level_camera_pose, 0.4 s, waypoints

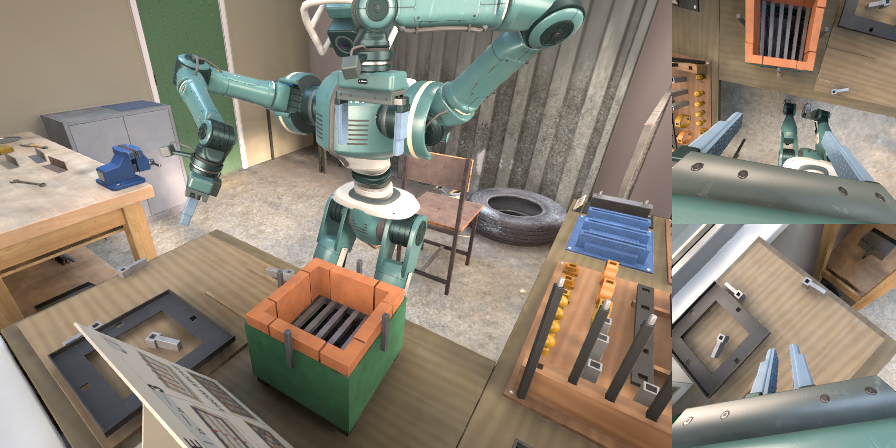R -358 377 742, -46 87 -14, -29 0 96, 18. L 57 179 641, 0 100 0, -78 0 63, 110. Base. Camera 574, -1 48 88, 100 2 0
R411594436454587486471500596018 L514545410500600500422500563110 B500500500

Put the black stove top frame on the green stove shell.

R387614409467588467430500571018
